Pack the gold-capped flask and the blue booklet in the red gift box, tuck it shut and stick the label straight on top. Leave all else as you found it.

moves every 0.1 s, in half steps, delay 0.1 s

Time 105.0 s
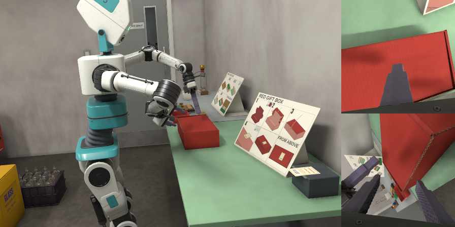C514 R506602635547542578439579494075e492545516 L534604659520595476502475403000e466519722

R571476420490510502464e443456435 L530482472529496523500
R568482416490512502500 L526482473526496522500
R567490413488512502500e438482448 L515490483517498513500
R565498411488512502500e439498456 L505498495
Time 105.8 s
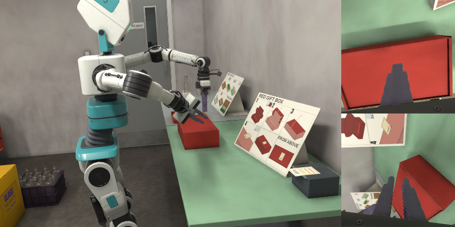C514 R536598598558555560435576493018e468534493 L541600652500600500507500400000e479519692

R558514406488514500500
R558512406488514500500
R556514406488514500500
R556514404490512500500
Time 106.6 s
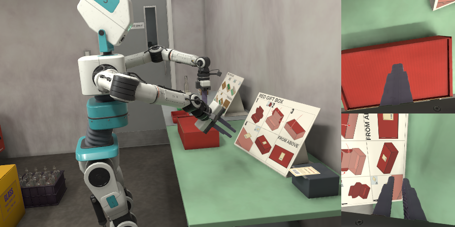C514 R561604557567563538434574493018e459535489 L541600652500600500507500400000e479520692

R551512403490510500500
R549514402491510497500
R547514400491512497500
R547514400491512496500
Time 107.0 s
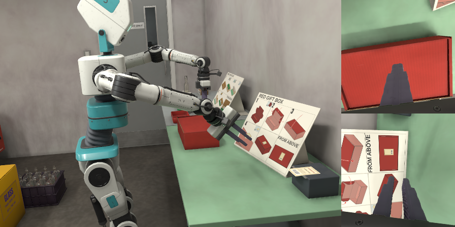C514 R573606536570565529434574493018e460535490 L541600652500600500507500400000e479520692

R545514400491512494500
R545516398490512492500
R542518397490514492500
R543516399490514490500
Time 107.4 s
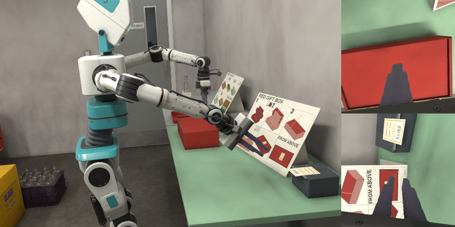C514 R582610514575564519436577494018e464536491 L541600652500600500507500400000e479519692

R538514408492512489500
R531514425492510491500
R516510456495508495500
R505504485
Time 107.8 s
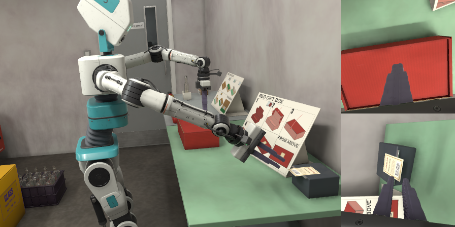C514 R590613495580559508441581495018e468542494 L541600652500600500507500400000e479519692

R501500496
hold
R504502501
R517516503
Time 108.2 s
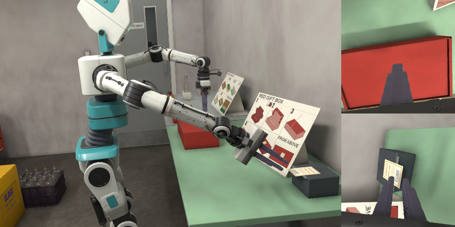C514 R591613493581558507442581495018e469542494 L541600652500600500507500400000e479520692

R529530505
R536536506
R535532504
R529520503500500500500
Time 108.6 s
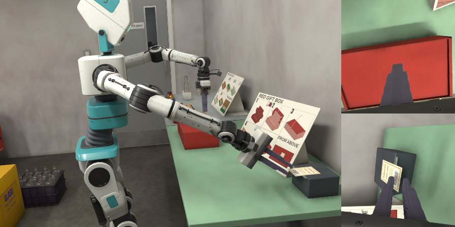C514 R597618494581559507442581495018e474548498 L541600652500600500507500400000e479520692

R523508502
R512500500
hold
hold
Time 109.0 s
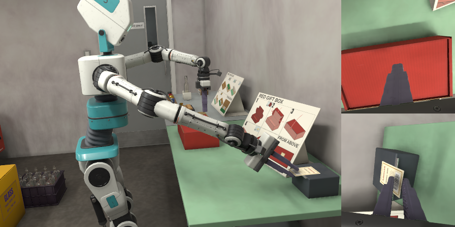C514 R602621494581559507441581495018e479553503 L541600652500600500507500400000e479520692

hold
R504492499
R506484501500500500482e504486501
R504486501e506484501
Re504494501
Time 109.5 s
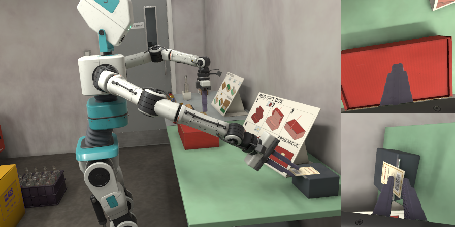C514 R602620494581559507441581495018e479551503 L541600652500600500507500400000e479519692

hold
R504504501
R510486500 L502502500
R516466501
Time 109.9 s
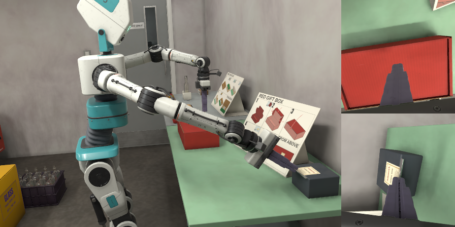C514 R602618494581558507442581495000e479550503 L541600652500600500507500400000e479519692

R517452503
R513450502
R508440501
R504436501
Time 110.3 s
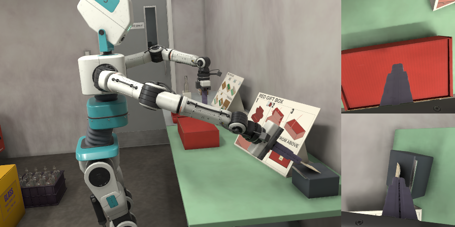C514 R605609494581559507442581495000e481546503 L541600652500600500507500400000e479519692

R502458500
R500486500
hold
hold
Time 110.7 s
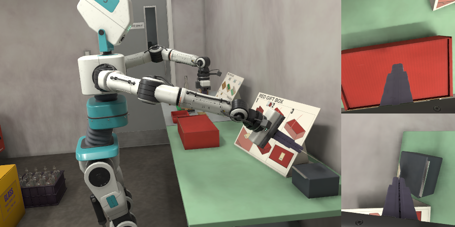C514 R606600495581559507441581495000e480541502 L541600652500600500507500400000e479519692

R475496541500494502500e478474480 L504500501500500500522
R450494582501490504500e459454467 L509500504e501506496
R436494597501490506500 Le501500494
R436496597501490506500
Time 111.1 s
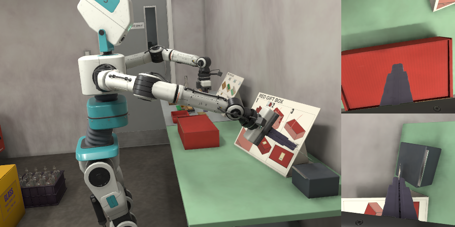C514 R601599503580560510441580493000e475536498 L542600652500600500507500400000e479520692

R436496597501492506500e458496473
R439496599501492506500e466506480
R440494596501494504500e475502486
R441494598500494502500e482498491
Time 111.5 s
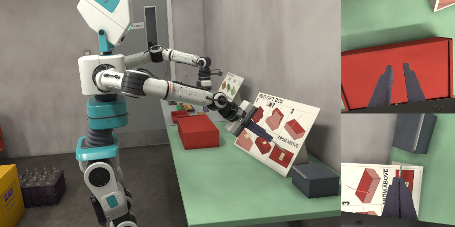C514 R587598524576563515438578490000e467533493 L542600652500600500507500400022e479520691

R440494596500496502500e491504494
R442496596e498504498
R444498596e509498504
R445496598
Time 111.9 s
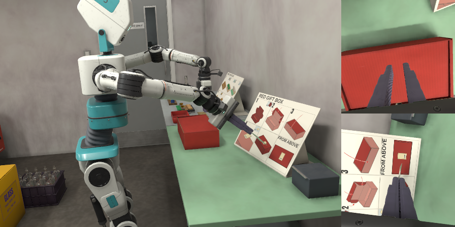C514 R574597545575564516437577488000e464534491 L542600652500600500507500400022e479520691

R444494596
R444494596
R444496596
R444496596
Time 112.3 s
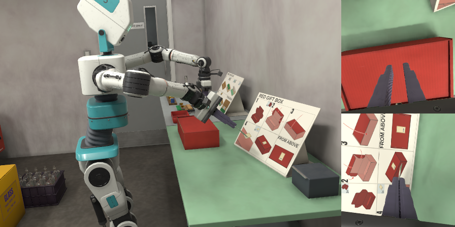C514 R561596566575564516438577488000e470533494 L542600652500600500507500400022e479520691

R444494596498500502500
R444494596e570486560
R444496596e572488570
R444494594e570494583
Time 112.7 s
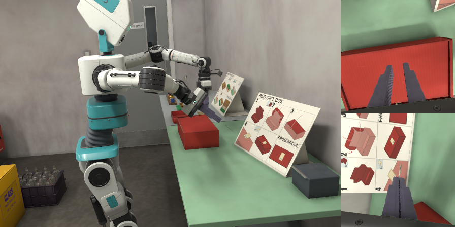C514 R549594587575564516437577488000e483531505 L542600652500600500507500400022e479520691

R442498594498502502500e573494599
R442498594498502502500e568494607
R442500596499502504500
R444504596499502504500e548502628
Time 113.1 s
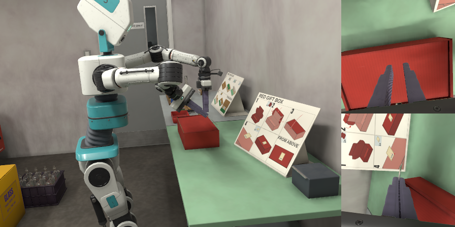C514 R536593607575565515436576488000e498530526 L542600652500600500507500400022e479519691

R450506596499504504500e536498632
R461506601498506502500e523502638
R478508604498508502500e510512632
R495512605500508502500e499516618
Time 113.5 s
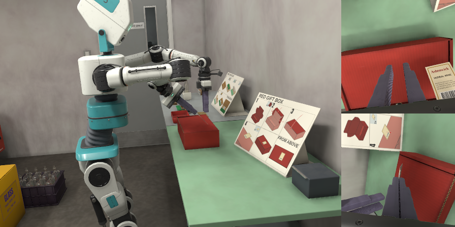C514 R525594629573567511434574489000e507530555 L542600652500600500507500400022e479520691

R512512597502508500500
R521510582502508498500
R517506548
R507500515502500500500
